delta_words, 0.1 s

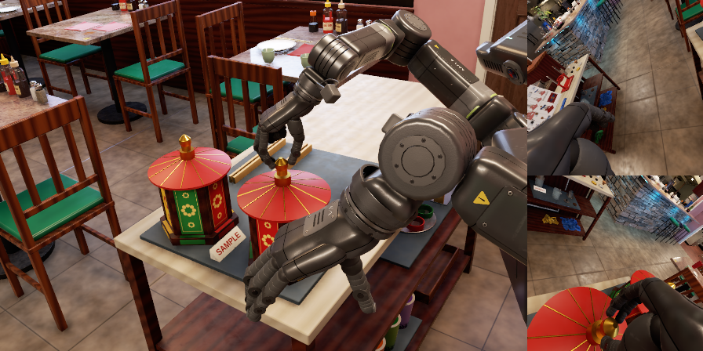R -3 489 888, -1 100 1, -100 -1 -3, 24, tips 15 28 124, 24 67 125, 6 67 125, -10 43 56, -22 42 51. L 22 404 410, 0 100 0, 98 0 -18, 96, tips 15 12 123, 21 -106 124, 4 -106 125, -13 -107 122, -28 -104 102. Base. Camera 748, -4 51 86, 100 8 0

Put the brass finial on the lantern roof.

R up 2 open 1t500500500i500500500m500500500r500500500l501500500 L right 0 B500500500
